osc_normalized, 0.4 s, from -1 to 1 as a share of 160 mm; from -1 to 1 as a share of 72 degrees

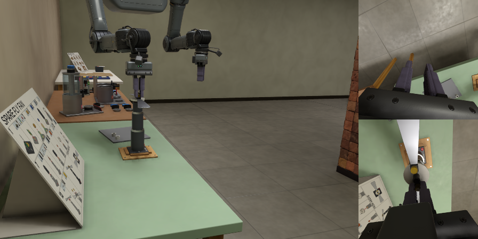R 521 -180 250, 0 0 -100, 17 98 0, 11. L 264 257 273, 0 0 -100, 74 -67 0, 27. Base. Camera 1653 -607 438, -86 46 -23, 47 88 3

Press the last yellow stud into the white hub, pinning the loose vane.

[0.004, 0.002, 0.024, 0.000, 0.000, 0.000, 1.00, 0.000, 0.000, 0.000, 0.000, 0.000, 0.000, 0.43, 0.000, 0.000, 0.000]
